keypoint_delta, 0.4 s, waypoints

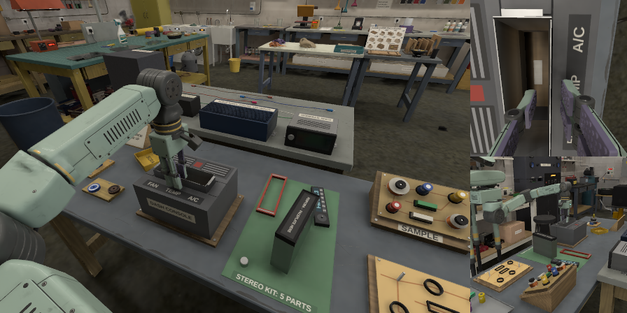R -155 392 461, 1 100 0, -41 0 -91, 30. Base. Camera 545, 0 58 82, 100 0 0

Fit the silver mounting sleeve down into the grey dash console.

R506476511501500506497500496 B500500500
